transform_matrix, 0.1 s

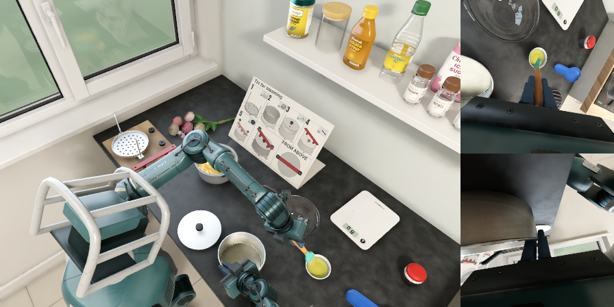R 311 0 60, -24 76 -60, -95 -30 1, 5. L 518 -69 200, 43 -20 -88, 51 -76 42, 13. Base. Camera 155 -399 1091, 27 61 -75, 92 -39 1
right matrix: 0.172 -0.954 -0.245 0.311 -0.577 -0.299 0.760 0.000 -0.798 0.010 -0.602 0.060; gripper: 0.005
left matrix: 0.751 0.505 0.425 0.518 0.623 -0.756 -0.202 -0.069 0.219 0.416 -0.882 0.200; gripper: 0.013
base: 0.000 0.000 0.000

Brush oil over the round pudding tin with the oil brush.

right matrix: 0.169 -0.954 -0.247 0.311 -0.575 -0.299 0.762 0.000 -0.801 0.014 -0.599 0.060; gripper: 0.000
left matrix: 0.599 0.730 0.329 0.505 0.796 -0.585 -0.152 -0.061 0.081 0.353 -0.932 0.234; gripper: 0.000
